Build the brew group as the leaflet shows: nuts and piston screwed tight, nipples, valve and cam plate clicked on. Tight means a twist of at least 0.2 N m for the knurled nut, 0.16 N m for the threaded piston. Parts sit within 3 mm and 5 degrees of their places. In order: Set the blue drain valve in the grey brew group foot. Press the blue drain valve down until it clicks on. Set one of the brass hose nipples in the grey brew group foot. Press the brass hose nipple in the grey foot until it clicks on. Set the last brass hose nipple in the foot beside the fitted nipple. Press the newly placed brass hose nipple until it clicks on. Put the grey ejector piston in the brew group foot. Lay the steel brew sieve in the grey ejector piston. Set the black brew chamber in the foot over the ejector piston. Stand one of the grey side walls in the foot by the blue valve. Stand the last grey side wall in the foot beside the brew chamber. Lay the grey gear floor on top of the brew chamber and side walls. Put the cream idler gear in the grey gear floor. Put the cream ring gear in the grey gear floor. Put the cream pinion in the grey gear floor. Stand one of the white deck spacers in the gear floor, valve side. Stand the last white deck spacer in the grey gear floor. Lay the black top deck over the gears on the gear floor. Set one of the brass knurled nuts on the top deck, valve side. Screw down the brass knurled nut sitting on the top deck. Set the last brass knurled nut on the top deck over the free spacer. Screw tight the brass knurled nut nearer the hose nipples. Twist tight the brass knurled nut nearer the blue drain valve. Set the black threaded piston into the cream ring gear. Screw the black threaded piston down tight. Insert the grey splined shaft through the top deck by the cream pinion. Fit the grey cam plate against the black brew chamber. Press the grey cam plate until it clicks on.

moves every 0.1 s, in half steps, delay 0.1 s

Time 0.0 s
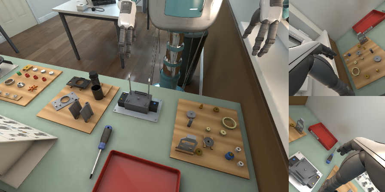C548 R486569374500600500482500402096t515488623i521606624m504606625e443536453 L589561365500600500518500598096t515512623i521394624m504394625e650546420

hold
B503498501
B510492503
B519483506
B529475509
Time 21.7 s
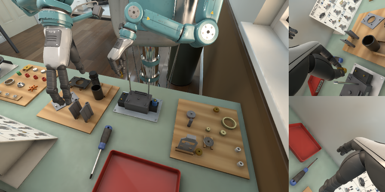C548 R451569324500600500492500400096t515488623i521606624m504606625e400536398 L474601375511599490568500573000t515463625i516442626m507456566e557567394

L502582501500500500500
L502576501
L502560501
L500540500
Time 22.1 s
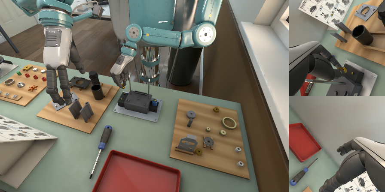C548 R451569324500600500492500400096t515488623i521606624m504606625e400536398 L474618375512599490568499573000t515463625i516442626m507456566e558571399

L500520500
hold
hold
L503508499
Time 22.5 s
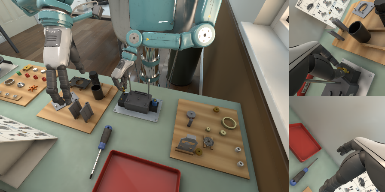C548 R451569324500600500492500400096t515488623i521606624m504606625e400536398 L474622375511599490568500573000t515463625i516442626m507456566e558572400

L503516499
L503518499
L502516501
L502514501e501498498
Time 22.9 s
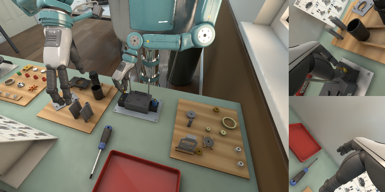C548 R451569324500600500492500400096t515488623i521606624m504606625e400536398 L474625375511599490568500573000t515463625i516442626m507456566e559572401

L500514500
hold
hold
L500500500
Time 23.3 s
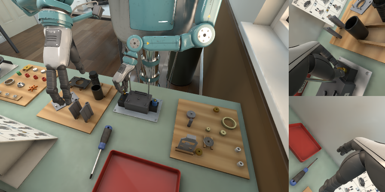C548 R451569324500600500492500400096t515488623i521606624m504606625e400536398 L474627375511599490568500573000t515463625i516442626m507456566e559572401

hold
Lt501494498i501506498
Lt500498500i500502500
Lt500501500i500499500
L500498500t500501500i500499500
Lt500502500i500498500
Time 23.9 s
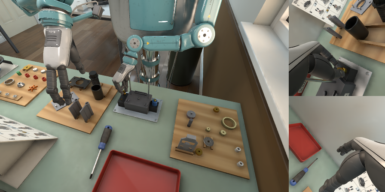C548 R451569324500600500492500400096t515488623i521606624m504606625e400536398 L474627375511599490568500573000t515464625i516441626m507456566e559572401

L500500500t500502500i499497500
Lt500506499i499495499m500500501
Li500497499m500500504
Lt500503499i500499499m500500505
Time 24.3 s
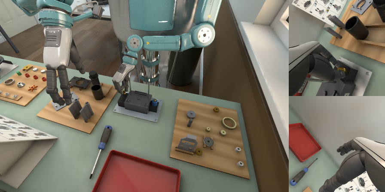C548 R451569324500600500492500400096t515488623i521606624m504606625e400536398 L474627375511599490568500573004t515466625i515438626m507456566e559572401

Lm500500505
Li500501500m500501503
Lt501499500m499500502
L500496500m499500502
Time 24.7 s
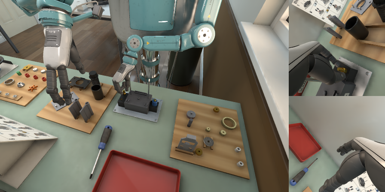C548 R451569324500600500492500400096t515488623i521606624m504606625e400536398 L474627375511599490568500573007t515469624i515437625m507457572e559572401

L500488500
L501476498t500503500i500497500
L496462494503500503500t500507500i500493500
L491454490506500507500
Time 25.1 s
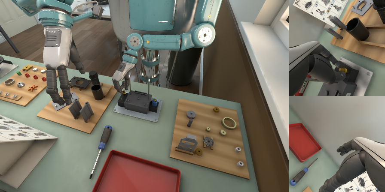C548 R451569324500600500492500400096t515488623i521606624m504606625e400536398 L474624375511599490568500573007t515469624i516437625m506457574e559572401

L484468481510500513500
L478492474515500517500
L483512478512500513500
L491520490506500507500
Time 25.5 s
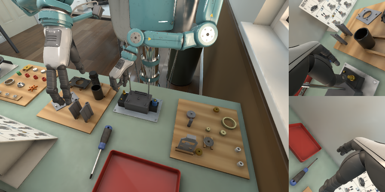C548 R451569324500600500492500400096t515488623i521606624m504606625e400536398 L471618371503600497568500573016t515475624i516431625m506457574e559571398

L496520498
L500516500
L502514501
L504516502
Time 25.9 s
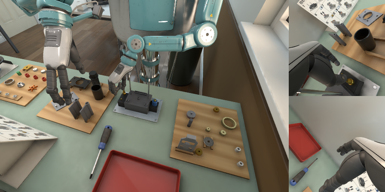C548 R451569324500600500492500400096t515488623i521606624m504606625e400536398 L469622370500600500568500573016t515475624i516431625m506457574e559571399

L504514502
L506518502
L507522503
L508524501t499503501
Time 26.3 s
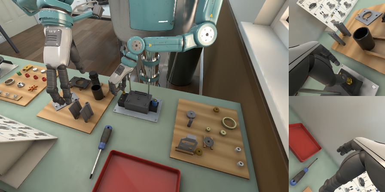C548 R451568324500600500492500400096t515488623i521606624m504606625e400536398 L469623370499600500568501573015t516474624i516431625m506457574e559571399

L508524501
Lt499505502
Lt500506502
hold
Lt500507502
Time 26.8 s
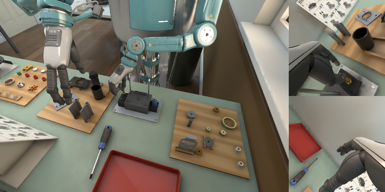C548 R451569324500600500492500400096t515488623i521606624m504606625e400536398 L469623371499600500568500573014t515473624i516431625m506457574e559571399

Lt500508502
hold
L512526503t500508502
L514526503t500508502
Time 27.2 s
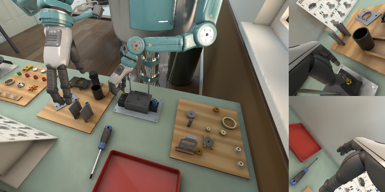C548 R451569324500600500492500400096t515488623i521606624m504606625e400536398 L469623371499600500568500573015t515474624i516431625m506457574e559571399

L514526503
L512526503t500509501
Lt500510501
Lt500511501
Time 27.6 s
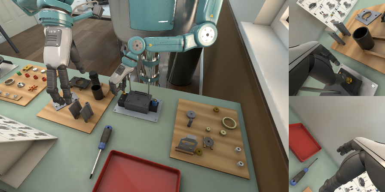C548 R451569324500600500492500400096t515488623i521606624m504606625e400536398 L470623371499600500568500573014t515473624i516431625m506457574e559571399

Lt500511502
Lt500512502
hold
L507520503t500513502e505502498
L506512502
L503500499t500513502
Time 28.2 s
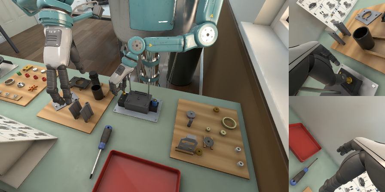C548 R451569324500600500492500400096t515488623i521606624m504606625e400537398 L470623370500600500568500573015t515474624i516431625m506457574e560571399

L499486497
L494472498t500504500
L496460498t500493499
L498440499t500491499
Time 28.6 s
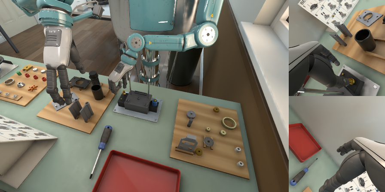C548 R451568324500600500492500400096t515488623i521606624m504606625e400537398 L470619370500600500568500573025t515484626i516431625m506457574e559571397

L503416499t500492499i500502500
L512398498t500492499i500504500e503478471
L526394495500498500500t500494499e512474466
L552412489500496500500t500497500
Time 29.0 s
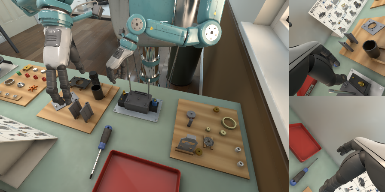C548 R451568324500600500492500400096t515488623i521606624m504606625e400536398 L471601370500600499568501573014t515474625i516433625m506457574e560568393

L580436478501494498500t501490497i501510497m500500499
L602468468503494499500t500499500i500502500m500499500
L612496459502494501500t500493498i500507498
L613520451500494500500t501484495i502515495m500500497
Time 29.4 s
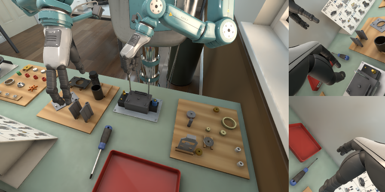C548 R451569324500600500492500400096t515488623i521606624m504606625e400536398 L489589365499600500565500576005t516468623i516438624m506457574e571565389

L609534445501494498500t500499500i500501500m500500501e604486514
L604542441501494498500t501494499i501505499m500500499e596480518
L598548438500494500500t499510503i498489503m500500502e584480521
L594554434500494500500
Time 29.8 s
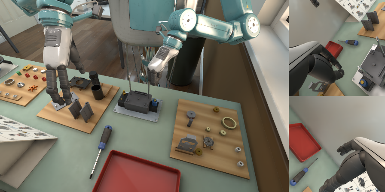C548 R451568324500600500492500400096t515488623i521606624m504606625e400536398 L512596353500600500561500579000t516461622i517445623m506456573e594562392

L591556431500494500500
L586558427500494500500
L579562426498494499500
L575564422498494499500
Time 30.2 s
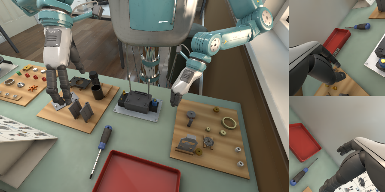C548 R451569324500600500492500400096t515488623i521606624m504606625e400536398 L532610336500600500558500582008t515470624i515437625m506456574e607558396

L571564421500494500500
L561562423
L549556432498496499500
L535544452498496499500
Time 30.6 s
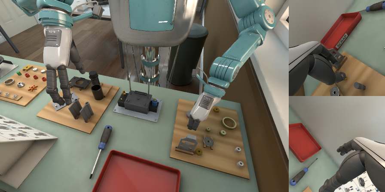C548 R451569324500600500492500400096t515488623i521606624m504606625e400536398 L545622322500600500555500583008t515470624i515436625m506456574e606557394

L518530473
L507516488
hold
L500502500500498500500
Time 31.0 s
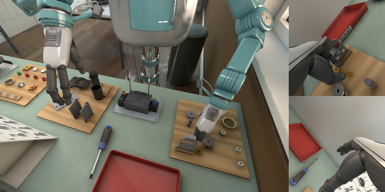C548 R451569324500600500492500400096t515488623i521606624m504606625e400536398 L548627316500600500554500584008t515470624i515436625m506456574e602557392

hold
hold
L499516502
L498532504501500498500
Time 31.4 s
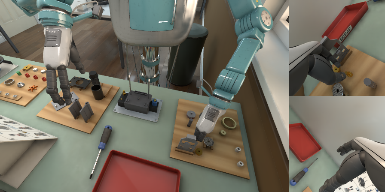C548 R451569324500600500492500400096t515488623i521606624m504606625e400536398 L548629316500600500554500584008t515470624i515436625m506456574e602558392

L498540504
L499536502
L500522500
hold
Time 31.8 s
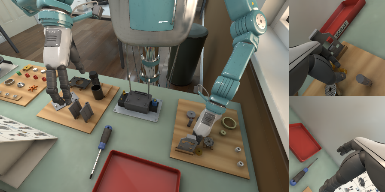C548 R451569324500600500492500400096t515488623i521606624m504606625e400536398 L548636317500600500554499584008t515470624i515436625m506456574e599560392

L500500500
Lt500498500i500501500
Lt500495500i500503500
hold
Lt500496500i500503500
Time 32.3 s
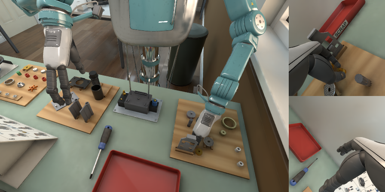C548 R451569324500600500492500400096t515488623i521606624m504606625e400536398 L548636317500600500554500584004t515467624i516438625m506456574e598560392

Lt500496500i500504500
Lt500496500
Lt500496500i501504500
Lt500498499i500502499m500500499
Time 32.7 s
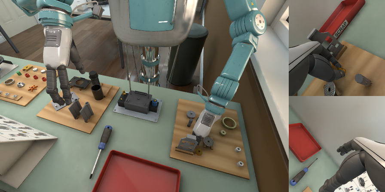C548 R451569324500600500492500400096t515488623i521606624m504606625e400536398 L548636317500600500554500584000t515464625i516441625m506456574e598560392

Lt501496498i501504498m500500497
Lt500496498
Lt500494499i501506499m500500497
Lm500500497
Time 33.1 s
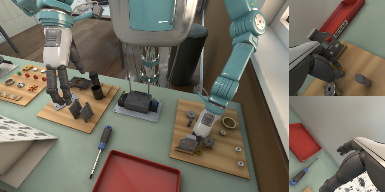C548 R451569324500600500492500400096t515488623i521606624m504606625e400536398 L548636317500600500554500584000t515463624i516442625m506456572e598560392

Lm500500497
L500498500t501494498m500500497
L500488500
L500472500
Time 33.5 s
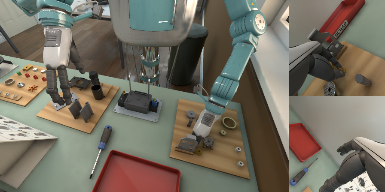C548 R451569324500600500492500400096t515488623i521606624m504606625e400536398 L548635317500600500554500584000t515463625i516442626m506456568e598560392

L501444498
L498424499500502500500e535472495
L489422506500506500500
L475432518500512500500
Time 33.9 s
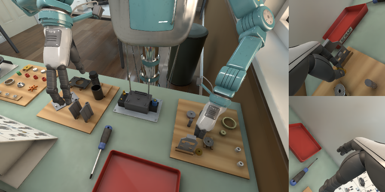C548 R451569324500600500492500400096t515488623i521606624m504606625e400536398 L548623317501600500554500584000t515463624i516442626m506456568e603556392

L447450535502522501500
L420468549502530501500
L404484560500534500500
L399492563500536500500
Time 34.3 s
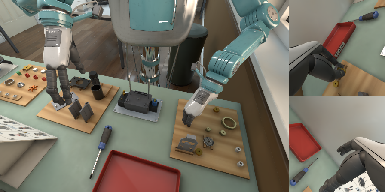C548 R451569324500600500492500400096t515488623i521606624m504606625e400536398 L535613325500600500568500573000t515463624i516442626m506456568e605554390

L398500564500536500500
L398502564502534501500
L398506564502532501500e448512483
L398508564500532500500e444510484
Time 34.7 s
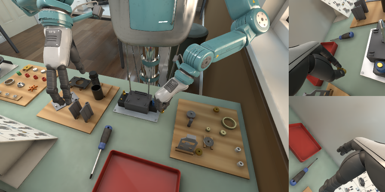C548 R451569324500600500492500400096t515488623i521606624m504606625e400536398 L513613339500600500585500553000t515463624i516442626m506456568e597557388

L400512565500534500500
L400512565500534500500
L400514565502534501500
L401518563502534501500
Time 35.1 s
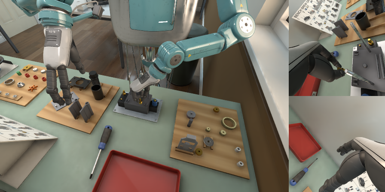C548 R451569324500600500492500400096t515488623i521606624m504606625e400537398 L492616353501600500595499531000t515463624i516442626m506456568e583560385

L408520557499532502500
L421522550499530502500
L447520535500522500500
L470518520500514500500
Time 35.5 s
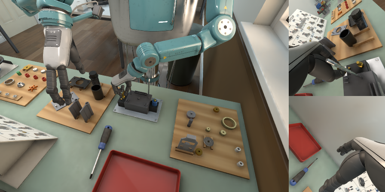C548 R451569324500600500492500400096t515488623i521606624m504606625e400537398 L473620364500600500600500508000t515463624i516442626m506456568e566561385

L488510508
hold
L500500500
hold
L500502500
L503508499
